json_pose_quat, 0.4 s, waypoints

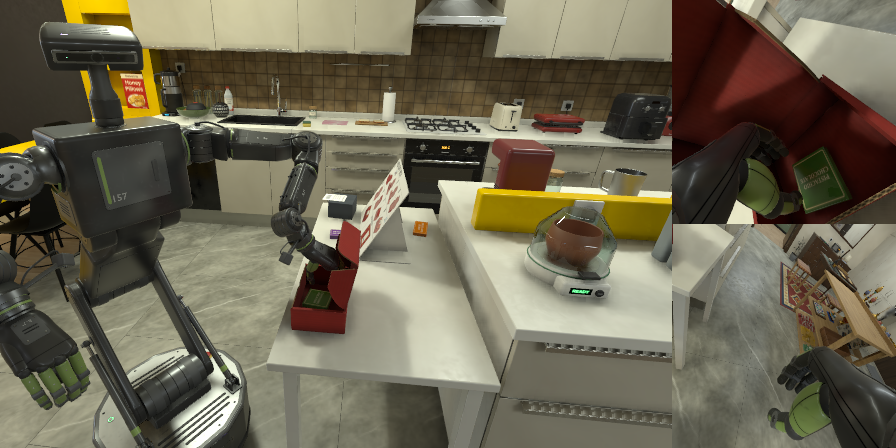R 404 -294 886, 0 0 -100, 98 19 -1, 33, tips 15 23 124, 21 71 125, 4 71 125, -12 72 121, -27 74 109. L 467 296 807, -18 17 -97, -83 -55 6, 51, tips 14 -15 125, 20 -78 125, 4 -83 125, -13 -80 121, -28 -90 109. Base. Camera 1013 -351 1394, -56 71 -43, 78 63 2
{"right": {"position": [0.404, -0.294, 0.886], "rotation": [0.001, -0.635, -0.773, 0.002], "gripper": 0.033, "thumb": [0.015, 0.023, 0.124], "index": [0.021, 0.071, 0.125], "middle": [0.004, 0.071, 0.125], "ring": [-0.012, 0.072, 0.121], "little": [-0.027, 0.074, 0.109]}, "left": {"position": [0.467, 0.296, 0.807], "rotation": [0.032, -0.871, 0.474, 0.123], "gripper": 0.051, "thumb": [0.014, -0.015, 0.125], "index": [0.020, -0.078, 0.125], "middle": [0.004, -0.083, 0.125], "ring": [-0.013, -0.080, 0.121], "little": [-0.028, -0.090, 0.109]}, "base": [0.000, 0.000, 0.000]}

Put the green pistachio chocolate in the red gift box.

{"right": {"position": [0.402, -0.296, 0.886], "rotation": [0.002, -0.635, -0.773, 0.001], "index": [0.021, 0.070, 0.126], "little": [-0.028, 0.074, 0.109]}, "left": {"position": [0.466, 0.294, 0.810], "rotation": [0.040, -0.871, 0.475, 0.118], "gripper": 0.028, "thumb": [0.015, -0.025, 0.123], "index": [0.020, -0.067, 0.124], "middle": [0.004, -0.072, 0.124], "ring": [-0.013, -0.076, 0.121], "little": [-0.028, -0.088, 0.109]}, "base": [0.000, 0.000, -0.001]}
